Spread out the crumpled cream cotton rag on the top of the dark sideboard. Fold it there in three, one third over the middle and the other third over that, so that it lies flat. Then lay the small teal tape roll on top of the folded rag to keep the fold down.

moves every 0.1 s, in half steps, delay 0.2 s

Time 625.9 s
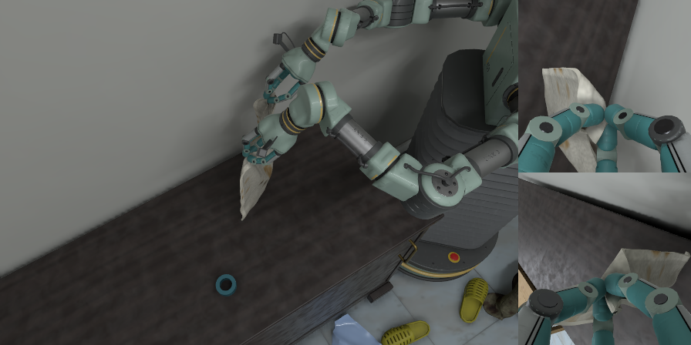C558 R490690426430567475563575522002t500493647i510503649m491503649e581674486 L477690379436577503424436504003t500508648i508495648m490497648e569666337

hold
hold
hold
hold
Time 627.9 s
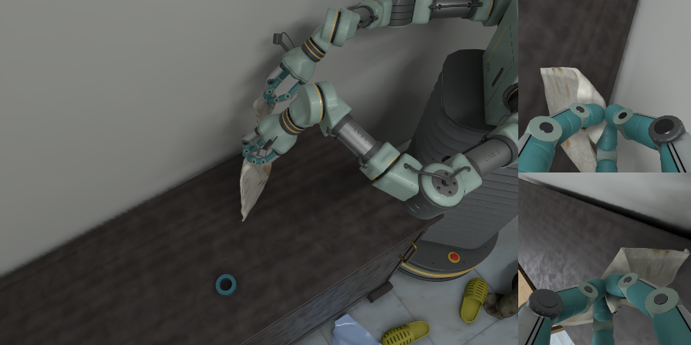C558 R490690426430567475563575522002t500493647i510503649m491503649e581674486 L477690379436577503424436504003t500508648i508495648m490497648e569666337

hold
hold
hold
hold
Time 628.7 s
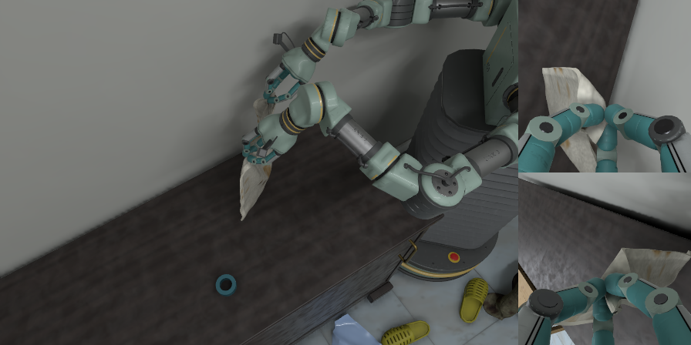C558 R490690426430567475563575522002t500493647i510503649m491503649e581674486 L477690379436577503424436504003t500508648i508495648m490497648e569666337

hold
hold
hold
hold
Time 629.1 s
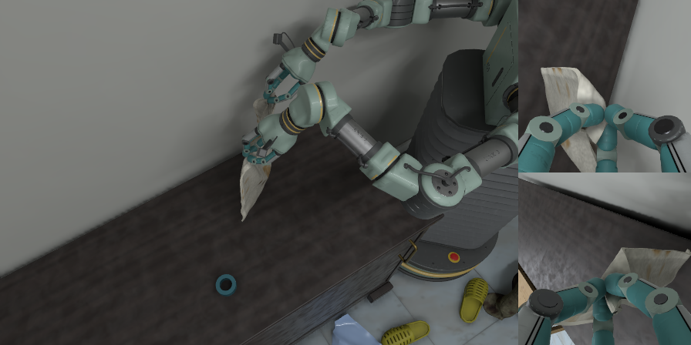C558 R490690426430567475563575522002t500493647i510503649m491503649e581674486 L477690379436577503424436504003t500508648i508495648m490497648e569666337

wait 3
R524508498502500491500 L522508496499500499500
R544520491505498486500 L544520491498500496500
R570536483509496476500 L570538483500500494500
R585546478512496470500 L588548478500500492500
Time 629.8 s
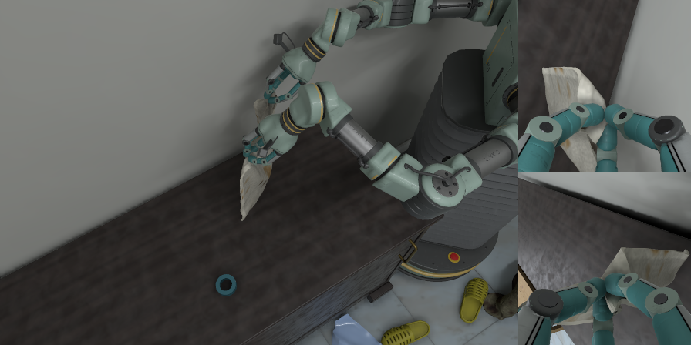C558 R491691426431568476564573523002t500493647i510503649m491503649e581674486 L478691379436577503423436504003t500508648i508495648m490497648e569666337

R595556476513496466500 L598556476501500490500
R600562475513496466500 L601562476500500489500
R597568478513498468500 L598568476498500487500
R595574479512500473500 L594574478498500487500
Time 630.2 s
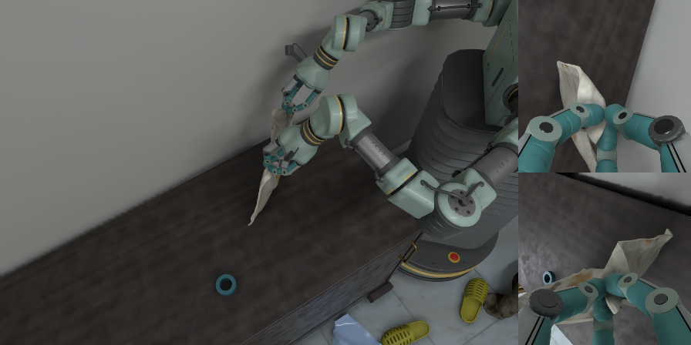C558 R504699422443579478574561528001t500494647i510503649m491504649e581676486 L491699376439579503421439504003t500508648i508495648m490496648e575669328

R590580480508502477500 L588580481499500486500
R586586481506504481500 L586586481499500486500
R583588481505504486500 L581588483499502486500
R580590481505506486500 L580590481499502486500
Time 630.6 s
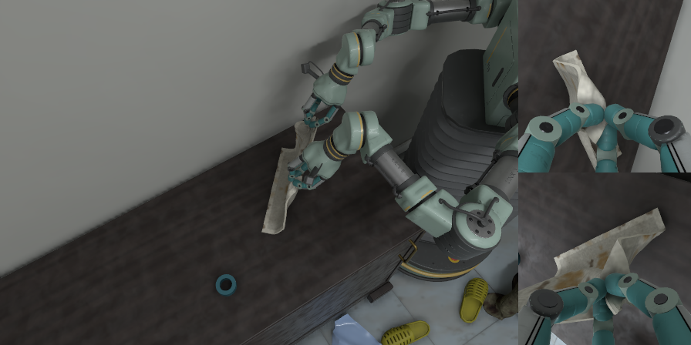C558 R519712419455588483582548531001t500494647i509503649m491504649e581680486 L506712372445583502417445504003t500508647i508495648m489496648e583674319

R580592481504506487500 L580592481499500486500
R579592483504506487500 L580592481499500486500
R580592481504506490500 L579592483499500486500
R579588483504506493500 L577588481499500486500
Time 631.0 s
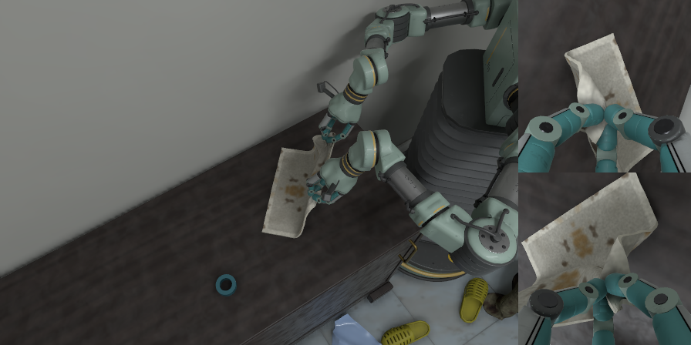C558 R531727415462591487586541530001t500494647i509503649m491504649e581687486 L518727368451587502413451505003t500508647i508495648m489496648e590679313

R577584481 L576584483500500489500
R576578483 L574578482500500489500
R574574482499502501500 L573572483500500492500
R573572483497500503500 L572570484500500492500
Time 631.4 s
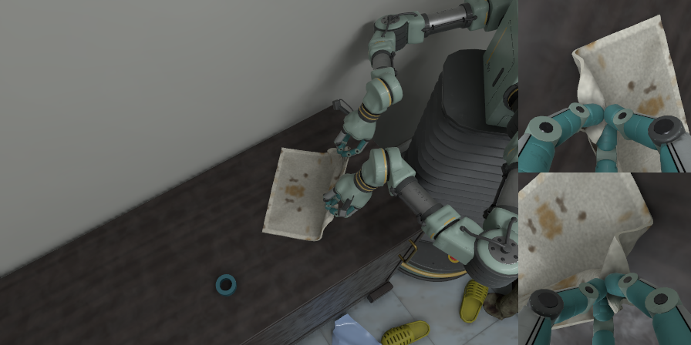C558 R543741412465593490589537528001t500494647i509503649m491504649e582695486 L531741365457590502410457505003t500508647i508495648m489496648e597683308

R573572483497500506500 L572570484500500492500
R574570484496500507500 L572570484500500492500m521510487
R572568484498500509500 L570568483500500492500
R569564485498500509500 L566562485
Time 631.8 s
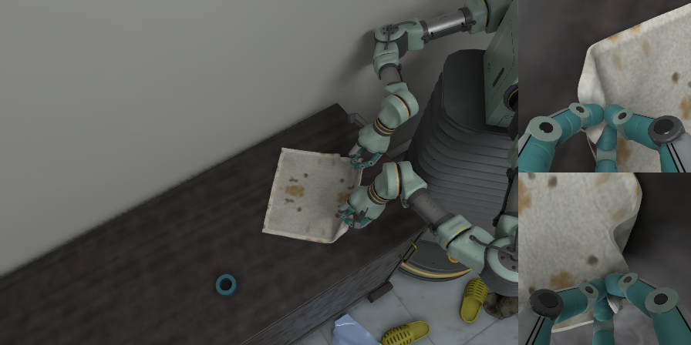C558 R554753409463592489588539527001t500494647i510503649m491504649e583703486 L542753362462592502408461505003t500508647i508495648m489496648e603685305

R559554486497500506500 L556552486500500494500
R546542491497500506500t500514492i479490486m522489486 L542540490m520509488
R527524498t500504496i488496491m512494491 L522524491t500494495i491506492m512504492
R510512504t500486500i505506497m494504497 L505512491t500512499i508496498m495495498
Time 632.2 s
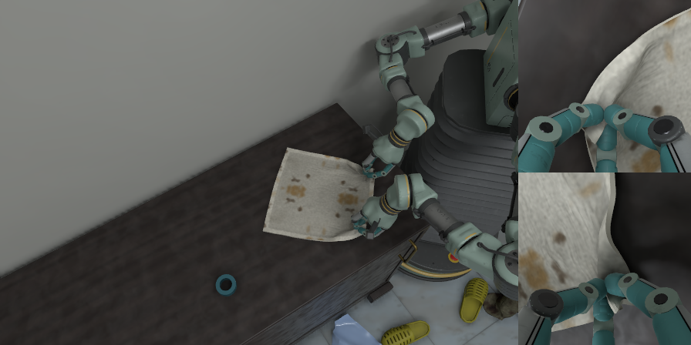C558 R564764406459590488586543526001t500494647i510503649m491504649e585710484 L552764359465594502407465505003t500508647i508495648m489496648e608686303

R502502510t500475500i517513498m482512498 L495502490t500522499i519489499m484488499
R500498511t500475501i520515500m480513499 L493498490t500521500i521488500m481487500
R500494511t500483500m483511500 L494496489t500516500m485490500
R502494513t500494500i511507500m488508500 L495494490t500507500m491494500
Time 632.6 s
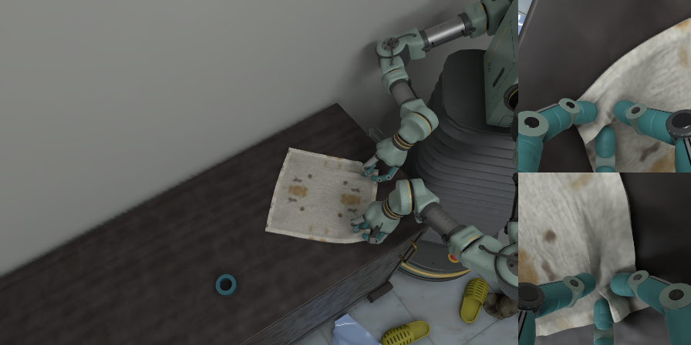C558 R566766407458590487586544526026t500477647i517510646m482509646e586713484 L553766358466594502406466505027t500523646i518490646m482490646e610686302

R502496513i507505500m492506500 L495496490i505497500m494496500
R502498513i505504500m494505501 L494496489i504498501
R502498513i504503501 L494496489i503498501m497498501
R502498513m498503501 L494496489m498499501
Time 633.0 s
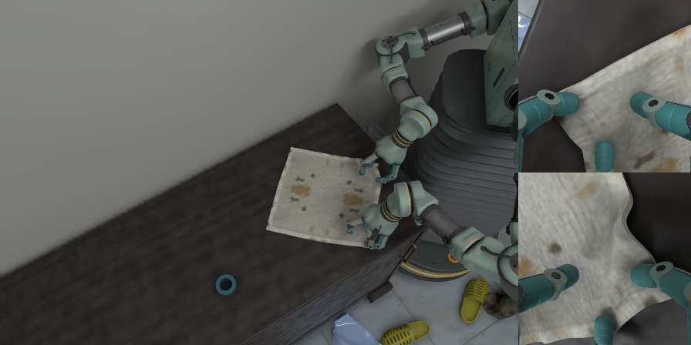C558 R566766408458590487586544526052t500467647i529517646m469517645e586713486 L552766356466594502406466505051t500533646i528483646m470483646e611686302

R501496514 L495496490m499499501
R501496514m500503502 L495496490m500500501
R501496514i502501502m500502502 L494496489
R502498513m501501502 L494496489
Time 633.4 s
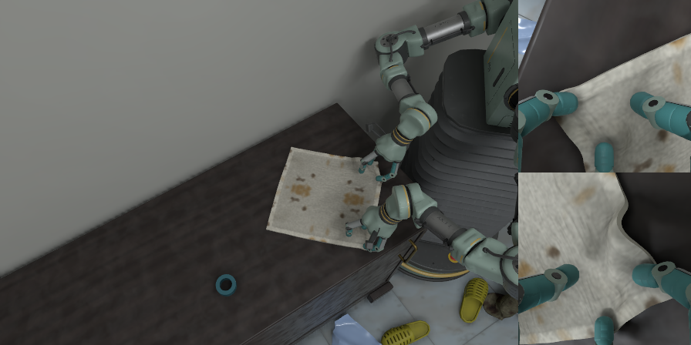C558 R566765410458590487586544526054t500467647i530518646m468518646e586712487 L550766354466594502406466505052t500533646i529482646m470482646e611686301

Ri501500501m502501500 Li502500501m501501500
Ri501500501m503501500
Rm504501500 Li501501501m503502500
Ri501500501m504501500 Lm503502499
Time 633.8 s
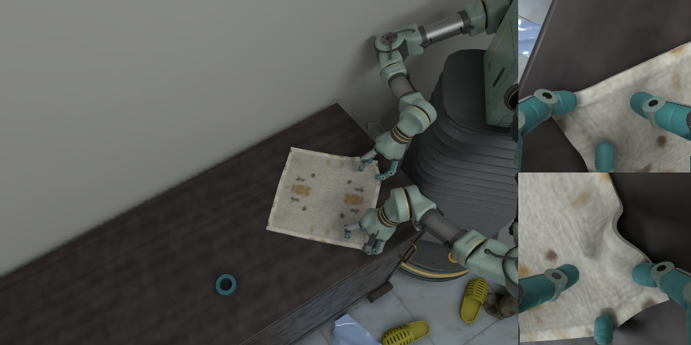C558 R566765411458590487586544526054t500467647i530518647m468517648e586712489 L549765352466594502406466505054t500533646i530482647m469482647e612685301

Ri501500500m504501499 Li500501500m503502499
Rm504501499
Li500501500
Ri501500500 Li500501500
R496486504i501500500 L497484503
R486466506i500501500 L486464506
R471438511500502503500i500501500e488462508 L471436511500502497500i500500499
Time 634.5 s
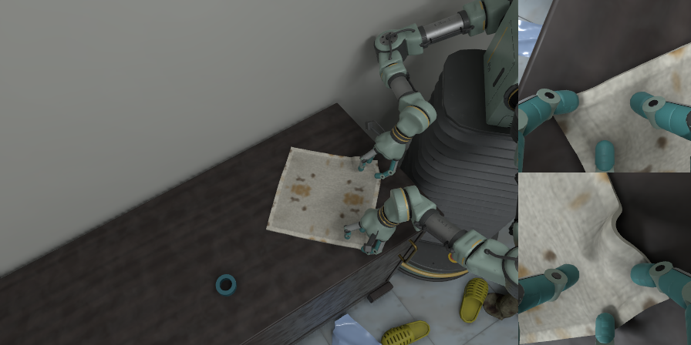C558 R566765411458590487586544526051t500467647i529517647m472517647e586712489 L549766352466594502406466505050t500533646i529484647m472484646e612685301

R455416513499502504500i499500500m500499500e485450510 L451414517
R433416520499504507500m499499500 L429416524498504493500
R408434526498506509500e491468513 L402434532498504490500i499499500e410492542
R385460533498508511500m499499500 L383462539500506489500
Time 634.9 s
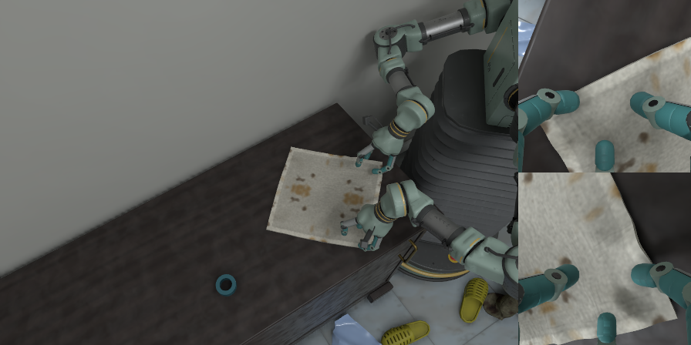C558 R562758413457589487586545526051t500467647i529517647m473518647e584707490 L545758353466594502406466505050t500533646i529484646m472484646e611685302

R374484536496508513500 L367484543498506487500
R368498536496508513500 L364498544498506487500
R370504538498508514500 L363506545498506487500
R370506538496510516500 L364508544500506489500
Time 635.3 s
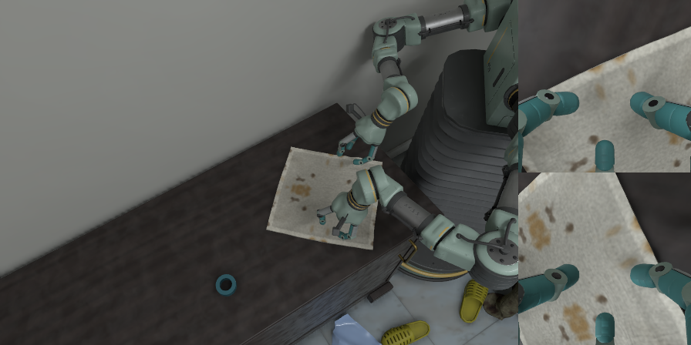C558 R545750417452587488584549522050t500467647i529517647m472517647e583703494 L528750359472596502404472508050t500533646i528483646m472484646e595684309

R371504536496510516500 L364508544500506489500
R378504534495508514500 L373508540498506490500
R389504531496508513500 L384508537498506490500
R409504528498506511500 L404506531498504493500
